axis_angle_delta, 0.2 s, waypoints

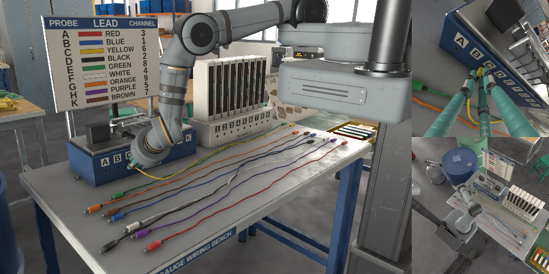R 591 286 58, 80 -12 -59, 59 -9 81, 18. Base. Camera -257 768 480, 69 -65 -33, -69 -73 0

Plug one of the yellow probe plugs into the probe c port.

position: -0.1 -0.1 0.0; rotation: -0.24 0.40 -0.89 0.4; gripper: 0.0
